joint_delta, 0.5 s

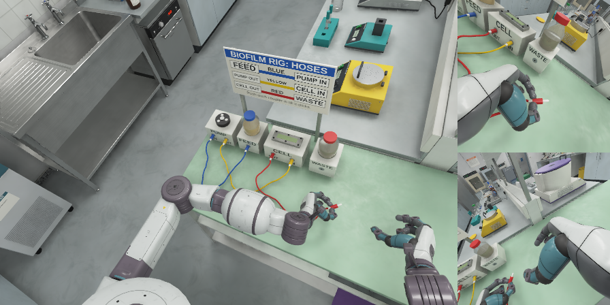R joints 129 111 -78 126 -100 57 -88, 567 -553 251, 53 53 -67, 60 -78 -14, 45, tips 21 13 152, 21 103 153, 9 54 92. L joints 115 -2 -89 99 -144 81 -23, 661 -405 68, 19 -75 -63, -82 -47 31, 0, tips 24 -42 133, 31 -69 136, 9 -56 78. Torso joints 330. Base. Camera 235 -299 1153, 48 28 -83, 24 -95 -18

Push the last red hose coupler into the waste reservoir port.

R500500499500500499500501t500499500m500500500 L529475498434568577655499t502484492i499515491m500500500 B500500500
